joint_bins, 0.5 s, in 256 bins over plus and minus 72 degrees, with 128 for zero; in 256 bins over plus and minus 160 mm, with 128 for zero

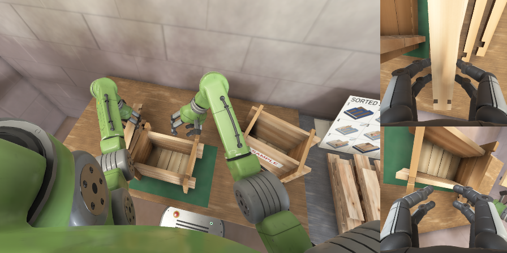R joints -31 -14 82 40 70 -129 -25, 414 121 242, -14 37 -92, -29 87 40, 37, tips 18 -27 146, 18 27 147, -18 27 146, -18 -26 146. L joints 31 -5 48 56 51 -128 -69, 458 398 105, 2 -11 -99, -9 99 -11, 44, tips 18 30 146, 18 -30 146, -18 -30 147, -18 30 146. Torso joints 821. Base. Head 13 60. Camera 97 16 847, 48 11 -87, 22 -97 0

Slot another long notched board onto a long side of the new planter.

139 193 78 91 159 131 89 76 128 128 128 128 128 128 128 128 128 128 128 128 135 135 162 96 177 108 172 59 128 128 128 128 128 128 128 128 128 128 128 128 128 128 128 128 128 128
